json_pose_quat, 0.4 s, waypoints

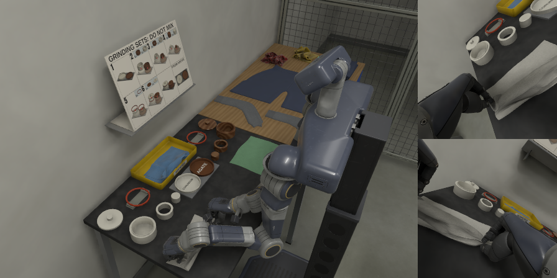R 333 205 30, 26 18 -95, 97 -1 26, 0, tips 14 30 124, 18 43 123, 6 45 63, -10 43 56, -22 42 51. L 345 412 43, -11 0 -99, -99 0 11, 0, tips 4 -44 124, 18 -46 124, 6 -45 63, -10 -43 56, -22 -41 51. Base. Camera -92 982 1170, 38 -68 -63, -87 -49 1
{"right": {"position": [0.333, 0.205, 0.030], "rotation": [0.030, 0.692, 0.704, 0.155], "gripper": 0.000, "thumb": [0.014, 0.030, 0.124], "index": [0.018, 0.043, 0.123], "middle": [0.006, 0.045, 0.063], "ring": [-0.010, 0.043, 0.056], "little": [-0.022, 0.042, 0.051]}, "left": {"position": [0.345, 0.412, 0.043], "rotation": [0.036, 0.705, -0.707, -0.038], "gripper": 0.000, "thumb": [0.004, -0.044, 0.124], "index": [0.018, -0.046, 0.124], "middle": [0.006, -0.045, 0.063], "ring": [-0.010, -0.043, 0.056], "little": [-0.022, -0.041, 0.051]}, "base": [0.000, 0.000, 0.000]}

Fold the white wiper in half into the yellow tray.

{"right": {"position": [0.333, 0.204, 0.031], "thumb": [0.019, 0.063, 0.110], "index": [0.024, 0.017, 0.106], "ring": [-0.011, 0.042, 0.056]}, "left": {"position": [0.329, 0.406, 0.069], "rotation": [0.033, 0.705, -0.707, -0.037], "thumb": [0.016, -0.060, 0.119], "index": [0.019, -0.035, 0.119], "ring": [-0.010, -0.044, 0.055], "little": [-0.021, -0.041, 0.051]}}
